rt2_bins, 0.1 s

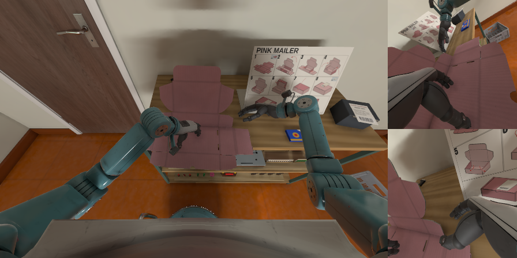R 550 -229 820, -22 87 -44, 88 -1 -47, 54, tips 16 17 124, 21 83 125, 4 89 125. L 442 22 797, -1 1 -100, -64 77 1, 85, tips 16 3 125, 21 -96 125, 4 -97 125. Base. Head 0 56. Camera 159 0 1299, 56 0 -83, 0 -100 0

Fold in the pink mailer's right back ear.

0 128 128 128 128 128 128 131 128 128 128 128 126 128 128 125 128 131 128 128 126 128 113 30 128 128 128 128 128 128 128 128 128 128 128 128 128 128
